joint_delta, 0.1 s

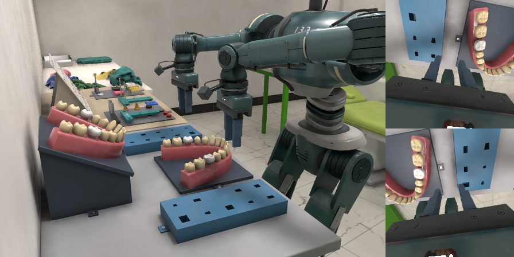R joints 82 45 -80 116 -93 97 -116, 401 -163 153, -1 0 -100, 10 -100 0, 38. L joints 105 45 -107 116 -83 80 -116, 399 167 153, 0 0 -100, -8 -100 0, 38. Torso joints 432. Base. Camera 799 886 469, -35 -88 -33, -92 38 -2

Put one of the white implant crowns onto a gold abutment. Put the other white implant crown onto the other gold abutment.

done
